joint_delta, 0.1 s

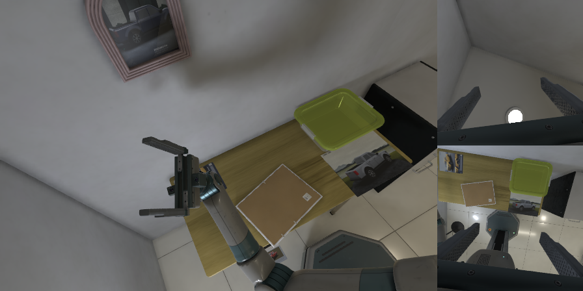R joints 159 15 -116 77 -26 104 -125, 438 -65 1611, 0 0 -100, 0 -100 0, 128. L joints 18 35 9 94 59 71 113, 487 643 1406, -13 40 91, -87 40 -30, 128. Torso joints 855. Camera 236 566 1787, 53 -15 -83, -43 -89 -11

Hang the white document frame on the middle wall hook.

L411560420529530455418500
